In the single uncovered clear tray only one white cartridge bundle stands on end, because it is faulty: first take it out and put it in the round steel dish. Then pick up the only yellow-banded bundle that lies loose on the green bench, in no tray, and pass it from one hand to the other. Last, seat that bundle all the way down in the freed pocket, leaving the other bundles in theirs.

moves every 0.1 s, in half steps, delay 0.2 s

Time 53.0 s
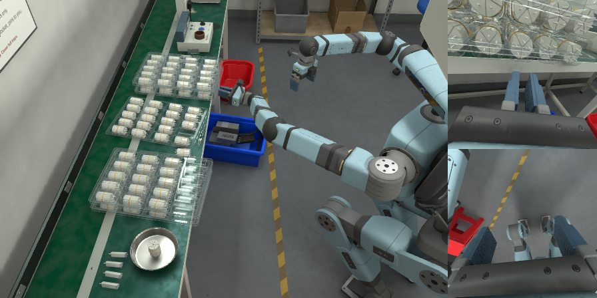C546 R581748580500600500577500564094e672722616 L490785619407494538538500593013e546748510

L499482504
L507484512
L510490517
L513498521
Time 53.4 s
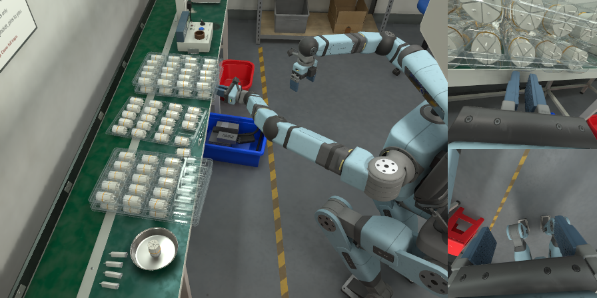C546 R581748580500600500577500564094e672722616 L487783620408495538538500593013e547747511

L513498521
L514496522
L510496517
L508498510
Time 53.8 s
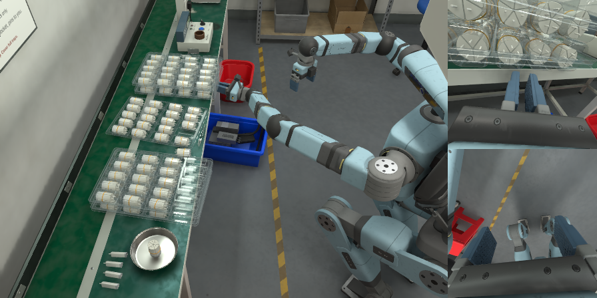C546 R581748580500600500577500564094e672722616 L490782624408495538538500593013e551749515

hold
hold
hold
L503508499500500500540
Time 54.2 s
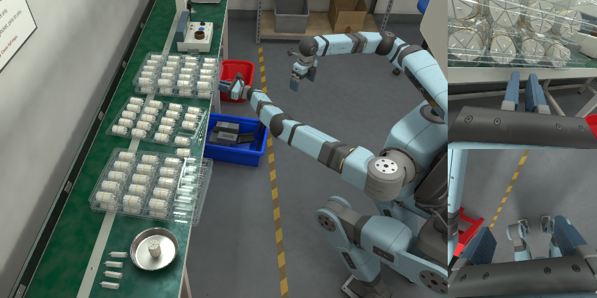C546 R581748580500600500577500564094e672722616 L491782626407495538538500593014e554750517

L508518498500500500540
L531514494499500502540
L547504491495500504540e485484490
L536496490485496507540e492478497
